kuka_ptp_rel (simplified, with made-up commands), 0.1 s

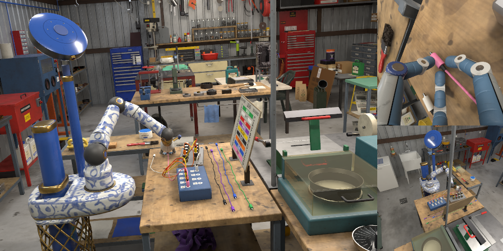R joints 103 -54 126 109 108 70 54, 402 453 919, -4 73 -68, 1 -68 -73, 20, tips 0 -18 146, 15 9 147, -16 9 147. Torso joints 542. Base. Camera 471 -1662 1685, 3 96 -27, 100 -6 -7

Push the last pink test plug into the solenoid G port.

PTP_REL {A1 0.08, A2 -0.32, A3 0.19, A4 -0.18, A5 0.26, A6 -0.05, A7 -0.08}
